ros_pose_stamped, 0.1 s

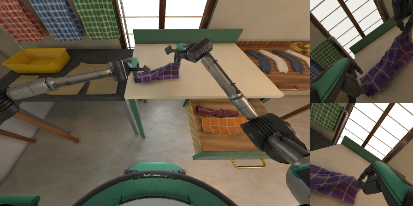R 641 -113 965, 34 11 -93, 94 3 34, 0, tips 14 43 123, 16 53 124, 6 45 63, -10 43 56, -22 42 51. L 611 99 915, 37 -10 -92, -93 4 -37, 21, tips 15 -22 125, 15 -71 126, 6 -44 74, -10 -40 66, -21 -39 60. Base. Head 0 48. Camera 126 0 1296, 58 0 -82, 0 -100 0
right_pose: {position: {x: 0.6411, y: -0.1132, z: 0.9650}, orientation: {x: 0.679, y: 0.711, z: 0.160, w: 0.084}}
right_gripper: {position: 0.0000}
right_thumb: {thumb_x: 0.0141, thumb_y: 0.0429, thumb_z: 0.1227}
right_index: {index_x: 0.0165, index_y: 0.0535, index_z: 0.1244}
right_middle: {middle_x: 0.0063, middle_y: 0.0450, middle_z: 0.0625}
right_ring: {ring_x: -0.0103, ring_y: 0.0429, ring_z: 0.0560}
right_little: {little_x: -0.0219, little_y: 0.0420, little_z: 0.0509}
left_pose: {position: {x: 0.6106, y: 0.0986, z: 0.9149}, orientation: {x: -0.674, y: 0.713, z: -0.165, w: 0.102}}
left_gripper: {position: 0.0205}
left_thumb: {thumb_x: 0.0154, thumb_y: -0.0220, thumb_z: 0.1246}
left_index: {index_x: 0.0154, index_y: -0.0713, index_z: 0.1255}
left_middle: {middle_x: 0.0063, middle_y: -0.0438, middle_z: 0.0742}
left_ring: {ring_x: -0.0098, ring_y: -0.0400, ring_z: 0.0660}
left_little: {little_x: -0.0214, little_y: -0.0389, little_z: 0.0596}
base: {forward: 0.0000, left: 0.0000, turn_left: 0.000}
head: {pan: 0.001, tilt: 0.839}

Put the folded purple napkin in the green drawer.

right_pose: {position: {x: 0.6405, y: -0.1136, z: 0.9667}, orientation: {x: 0.679, y: 0.711, z: 0.160, w: 0.084}}
right_thumb: {thumb_x: 0.0164, thumb_y: 0.0553, thumb_z: 0.1178}
right_index: {index_x: 0.0183, index_y: 0.0409, index_z: 0.1185}
right_middle: {middle_x: 0.0063, middle_y: 0.0445, middle_z: 0.0633}
right_ring: {ring_x: -0.0107, ring_y: 0.0424, ring_z: 0.0556}
right_little: {little_x: -0.0215, little_y: 0.0420, little_z: 0.0508}
left_pose: {position: {x: 0.6090, y: 0.0986, z: 0.9149}, orientation: {x: -0.673, y: 0.714, z: -0.165, w: 0.102}}
left_gripper: {position: 0.0203}
left_thumb: {thumb_x: 0.0155, thumb_y: -0.0223, thumb_z: 0.1246}
left_index: {index_x: 0.0153, index_y: -0.0707, index_z: 0.1255}
left_middle: {middle_x: 0.0062, middle_y: -0.0438, middle_z: 0.0739}
left_ring: {ring_x: -0.0098, ring_y: -0.0401, ring_z: 0.0660}
left_little: {little_x: -0.0211, little_y: -0.0391, little_z: 0.0589}
